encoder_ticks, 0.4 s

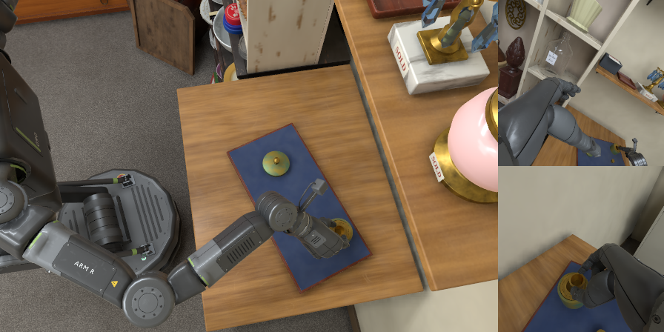R joints 68 50 -64 72 -150 66 -66, 673 -458 99, 57 15 -81, 26 -97 0, 14, tips 15 27 124, 15 67 125, 7 45 63, -10 43 55, -22 42 51. L joints 100 53 -30 124 77 -89 117, 383 155 548, 42 -83 -36, -90 -43 -6, 96, tips 15 12 123, 21 -106 124, 4 -106 125, -13 -107 122, -28 -104 102. Torso joints 297. Camera 389 -572 1041, 14 35 -93, 93 -36 1
2824,2618,1324,2864,342,2794,1300,14,15,27,124,15,67,125,7,45,63,-10,43,55,-22,42,51,3190,2650,1702,3456,2924,1033,3374,96,15,12,123,21,-106,124,4,-106,125,-13,-107,122,-28,-104,102,297

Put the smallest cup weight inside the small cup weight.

2823,2590,1319,2817,332,2770,1299,0,15,39,121,17,55,122,7,45,63,-10,44,55,-22,42,51,3191,2650,1702,3457,2924,1032,3375,96,15,12,123,21,-106,124,4,-106,125,-13,-107,122,-28,-104,102,297
